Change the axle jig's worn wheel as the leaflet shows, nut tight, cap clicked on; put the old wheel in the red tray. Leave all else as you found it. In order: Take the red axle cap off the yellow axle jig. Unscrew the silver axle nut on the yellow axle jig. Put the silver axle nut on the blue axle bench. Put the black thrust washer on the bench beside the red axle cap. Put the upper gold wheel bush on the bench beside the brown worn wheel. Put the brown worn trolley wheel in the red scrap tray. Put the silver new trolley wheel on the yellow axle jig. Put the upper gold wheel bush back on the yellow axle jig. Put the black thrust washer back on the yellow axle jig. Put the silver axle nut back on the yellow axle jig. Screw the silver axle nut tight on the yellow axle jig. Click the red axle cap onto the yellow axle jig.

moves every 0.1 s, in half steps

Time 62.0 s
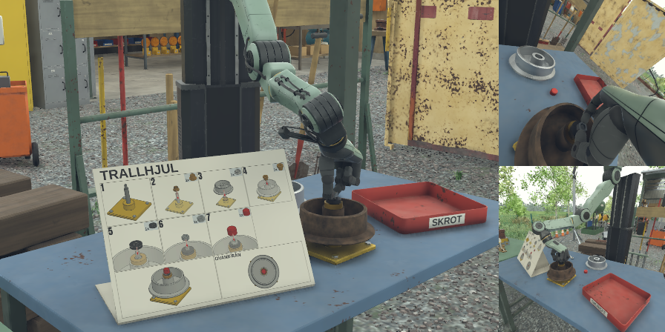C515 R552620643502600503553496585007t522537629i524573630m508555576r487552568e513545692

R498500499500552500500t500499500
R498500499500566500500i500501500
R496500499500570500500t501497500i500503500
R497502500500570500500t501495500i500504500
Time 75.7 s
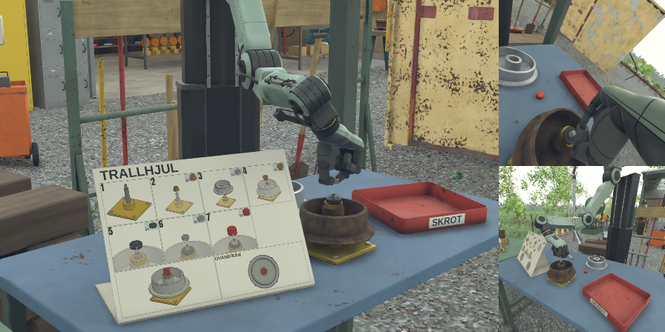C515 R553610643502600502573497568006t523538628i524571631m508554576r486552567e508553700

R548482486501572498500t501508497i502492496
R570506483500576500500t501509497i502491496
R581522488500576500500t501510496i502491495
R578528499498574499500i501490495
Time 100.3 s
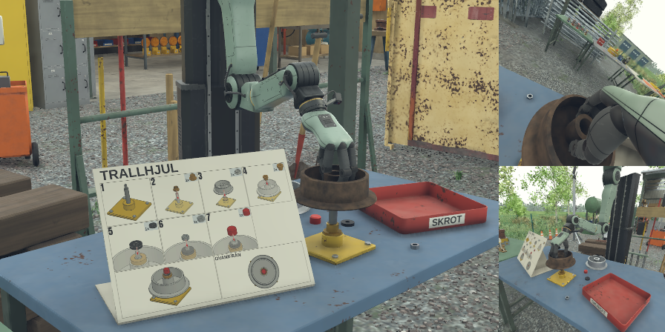C515 R551608643500600500547500412042t519525649i531585650m507585650r487552568e497572744

R499438502
R500438503
R502440504
R507446508500498500500
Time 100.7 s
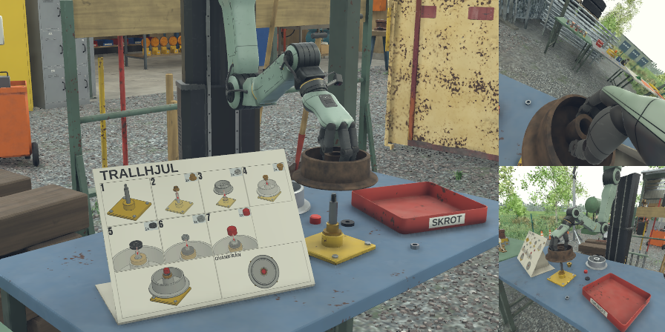C515 R551597644500600500547500412042t519525649i531585650m507585650r487552568e499571741

R510454513500496500500
R517462520500494500500
R527472528500492500500
R537488540500488500500
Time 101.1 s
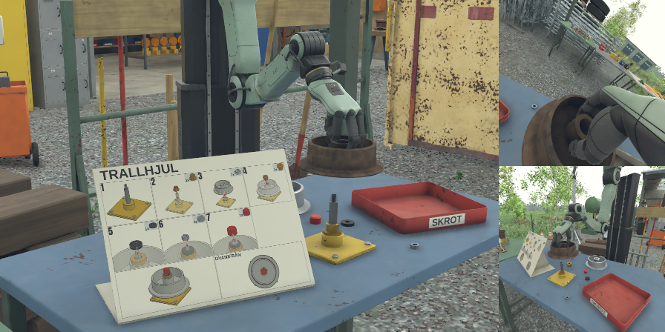C515 R556592649500600500552500414042t519525649i531585650m507585650r487552568e500571740

R547502550500484500500
R552512557500482500500
R557516560501482498500
R559516562501482498500
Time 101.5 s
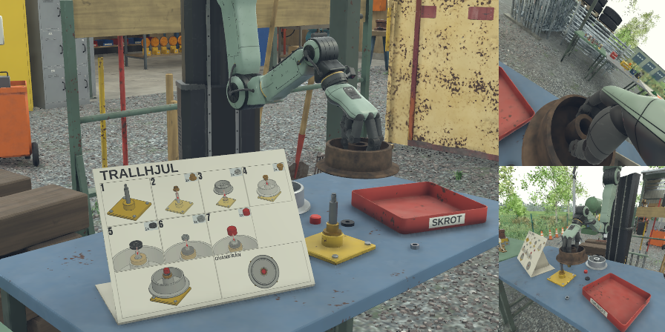C515 R569596661499600500563500422042t519525649i531585650m507585650r487552568e499572746

R557516560500482500500
R556518562500482500500
R557516560501482498500
R557516560501480498500
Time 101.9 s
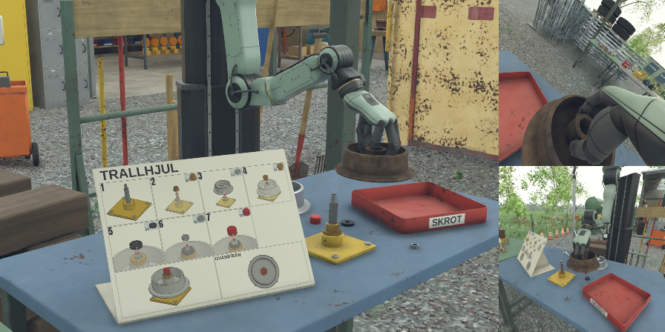C515 R582602675499600500573501432042t519525649i531585650m507585650r487552568e499573749

R557516560501480498500
R556516562501482498500
R557516560500482497500
R557516560500482497500
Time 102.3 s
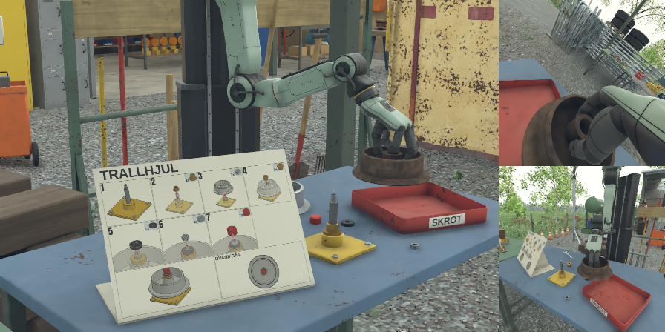C515 R595608688499600500582500443042t519525649i531585650m507585650r487552568e500573751

R557516560501482498500
R557516560501480498500
R556516559501480498500
R556514559501482498500
